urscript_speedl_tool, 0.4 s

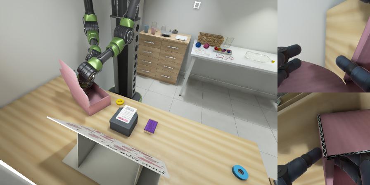R -338 572 738, -17 93 -31, 73 -9 -67, 6, tips 0 -10 143, 12 13 146, -12 12 146. L -403 501 688, -78 34 52, 28 94 -19, 50, tips 0 26 144, 12 -41 147, -12 -41 147. Base. Camera 619, 5 64 77, 100 -7 0

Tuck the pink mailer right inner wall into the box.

speedl(in_tool([-0.001, 0.000, 0.001, 0.00, 0.00, 0.00]), a=5) # right
rq_move(254) # right
set_thumb([0.000, 0.000, 0.000]) # right
set_index([0.000, 0.003, 0.002]) # right
set_middle([0.000, 0.000, 0.000]) # right
speedl(in_tool([0.001, -0.084, -0.009, -0.02, 0.06, 0.02]), a=5) # left
rq_move(56) # left
set_thumb([0.000, 0.000, 0.000]) # left
set_index([0.000, 0.000, 0.000]) # left
set_middle([0.000, 0.000, 0.000]) # left
set_base([0.000, 0.000, 0.000])
